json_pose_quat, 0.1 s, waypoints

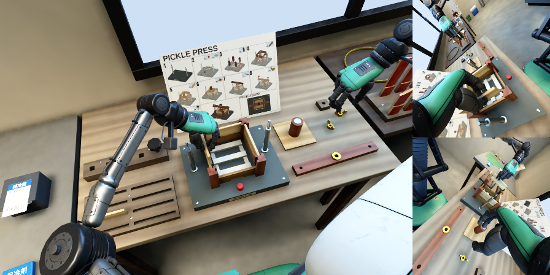R 494 -296 197, 0 0 -100, -4 100 0, 43, tips 15 18 125, 24 76 126, 6 76 126, -10 40 66, -22 39 60. L 486 140 181, -1 0 -100, 0 100 0, 4, tips 15 -35 124, 24 -54 125, 6 -54 125, -10 -42 56, -22 -42 51. Base. Camera 70 183 796, 59 -6 -81, -24 -97 -10
{"right": {"position": [0.494, -0.296, 0.197], "rotation": [0.001, 0.021, -1.000, -0.001], "gripper": 0.043, "thumb": [0.015, 0.018, 0.125], "index": [0.024, 0.076, 0.126], "middle": [0.006, 0.076, 0.126], "ring": [-0.010, 0.040, 0.066], "little": [-0.022, 0.039, 0.060]}, "left": {"position": [0.486, 0.140, 0.181], "rotation": [0.002, 0.001, -1.000, -0.002], "gripper": 0.004, "thumb": [0.015, -0.035, 0.124], "index": [0.024, -0.054, 0.125], "middle": [0.006, -0.054, 0.125], "ring": [-0.010, -0.042, 0.056], "little": [-0.022, -0.042, 0.051]}, "base": [0.000, 0.000, 0.000]}

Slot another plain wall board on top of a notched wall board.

{"right": {"rotation": [-0.005, 0.021, -1.000, -0.003], "gripper": 0.044, "thumb": [0.014, 0.017, 0.125], "little": [-0.022, 0.040, 0.059]}, "left": {"position": [0.486, 0.141, 0.173], "rotation": [0.001, 0.004, -1.000, -0.003], "gripper": 0.000, "thumb": [0.016, -0.045, 0.121], "index": [0.023, -0.051, 0.124], "middle": [0.005, -0.049, 0.123], "ring": [-0.010, -0.041, 0.057], "little": [-0.022, -0.041, 0.052]}, "base": [0.001, 0.000, 0.000]}
